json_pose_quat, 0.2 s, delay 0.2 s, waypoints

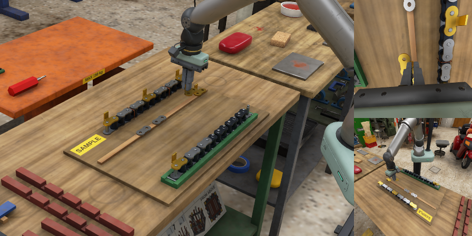R 532 -279 88, 1 0 -100, 79 -61 0, 3. Camera 727 1237 887, -10 -85 -52, -99 7 8
{"arm": {"position": [0.532, -0.279, 0.088], "rotation": [0.000, 0.897, 0.441, 0.003], "gripper": 0.003}}

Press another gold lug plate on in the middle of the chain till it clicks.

{"arm": {"position": [0.509, -0.184, 0.109], "rotation": [-0.002, 0.896, 0.445, 0.006], "gripper": 0.000}}
